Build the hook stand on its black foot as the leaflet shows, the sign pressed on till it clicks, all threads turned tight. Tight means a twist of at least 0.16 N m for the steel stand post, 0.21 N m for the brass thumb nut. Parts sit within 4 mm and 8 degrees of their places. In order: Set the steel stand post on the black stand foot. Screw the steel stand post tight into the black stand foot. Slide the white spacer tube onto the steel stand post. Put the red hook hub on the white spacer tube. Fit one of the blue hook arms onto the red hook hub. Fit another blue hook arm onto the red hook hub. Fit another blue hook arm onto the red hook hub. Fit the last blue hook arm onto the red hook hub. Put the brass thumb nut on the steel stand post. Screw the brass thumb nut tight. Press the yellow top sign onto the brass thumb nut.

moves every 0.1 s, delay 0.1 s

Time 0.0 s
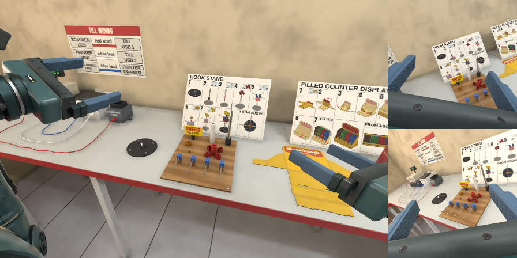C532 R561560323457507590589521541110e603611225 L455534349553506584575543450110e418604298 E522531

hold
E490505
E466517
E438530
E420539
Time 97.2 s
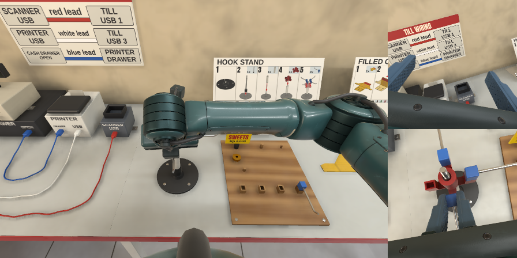C543 R490595335496585553600500507015e567557311 L414530323518506598588544481110e398600261 E500542

R504500500500486500500
R505500501500481500500
R505500502500477500500
R506501503499473500500
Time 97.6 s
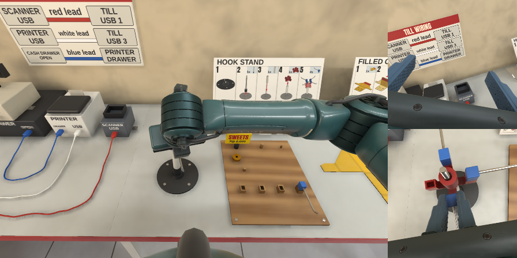C543 R492595335482585550594500534015e577556310 L414530323518506598588544481110e398600261 E500542

R507501503499471500500
R507501505500469500500
R506501506500467500500
R506501507500466499500
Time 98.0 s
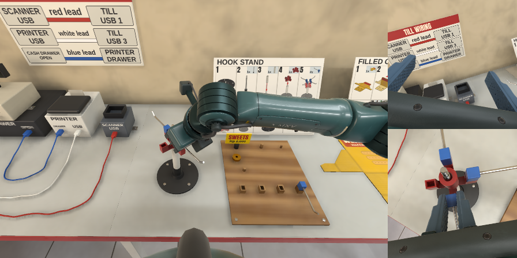C543 R495595337461585536569501572015e591556306 L414530323518506598588544481110e398600261 E500542

R505502508500467499500
R503502508500468499500
R502502508500470499500
R501502508499472499500
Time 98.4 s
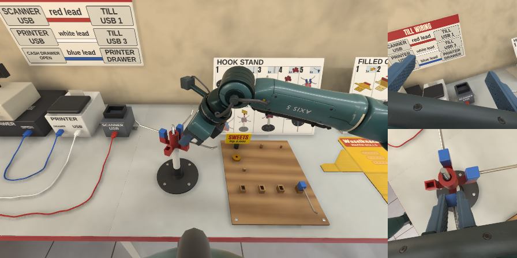C543 R497595341448584515529501596015e594556304 L414530323518506598588544481110e398600261 E500542

R500502507499474499500
R499502506500478500500
R499503504500483500500
R499503502500491499500
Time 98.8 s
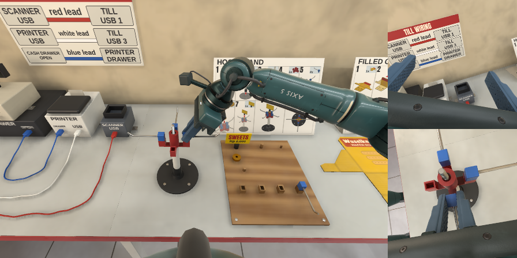C543 R497594343446584497496501600015e590558305 L414530323518506598588544481110e398600261 E500542

R499502500500497499500
hold
hold
R499502500500500499511
hold
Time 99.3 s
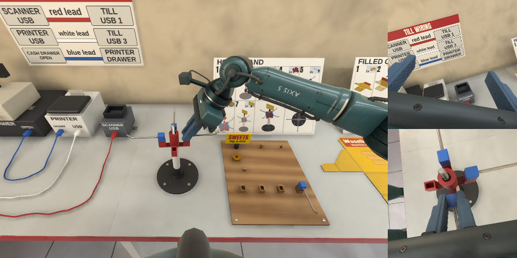C543 R497594344446584496494501600016e590558306 L414530323518506598588544481110e398600261 E500542

hold
hold
hold
hold
R503491500500500500510
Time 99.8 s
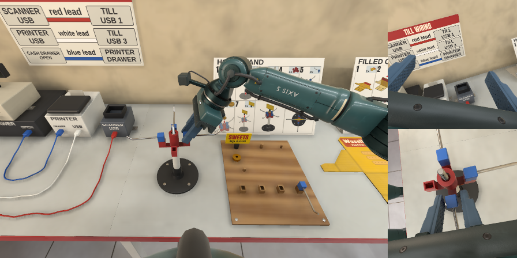C543 R497595344447584496494501600026e590558306 L414530323518506598588543481110e398600261 E500542

R508480500500501500500
R519471499500506500500
R531470498500513500500
R542484495500522500500
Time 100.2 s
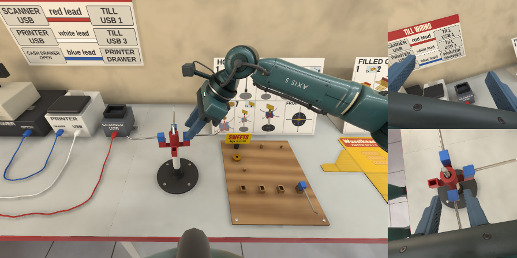C543 R503586343446584499500501600036e597553303 L414530323518506598588543481110e398600261 E500542

R550501493500528500500
R554512491500531500500
R553516491500532500500
R552519490500532500500
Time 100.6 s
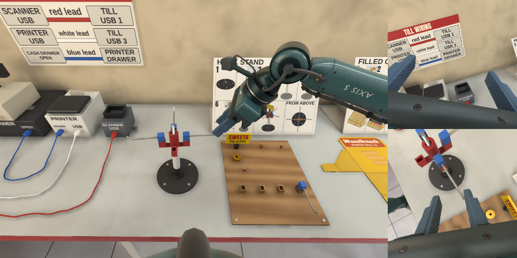C543 R521585341450584518535501594036e613552292 L414530323518506598588544481110e398600261 E500542

R552521490500531500500e534499458
R551523490500529500500e527499460
R551526490500529500500e522501461
R549528490500527500500e518501463
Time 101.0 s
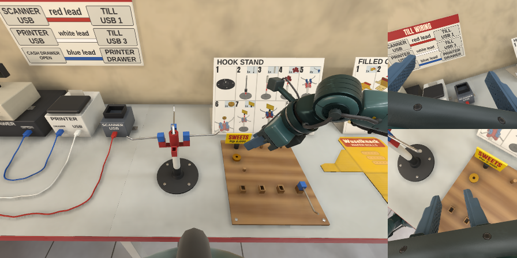C543 R547596336466584541577501564036e630553270 L414530323518506598588543481110e398600261 E500542

R548529490500526500500
R547530490500526500500
R546531490500525500500
R543531491499523499500
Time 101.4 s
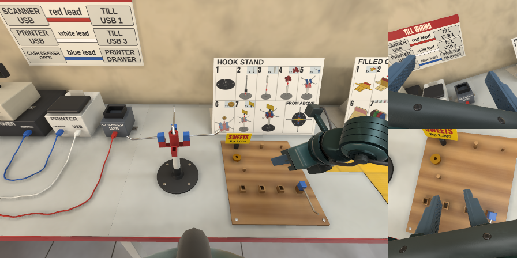C543 R565607332482584550594501533036e635553258 L414530323518506598588543481110e398600261 E500542

R538529491499520499500
R531523493500516500500
R522517495500511500500
R512509497500506500500
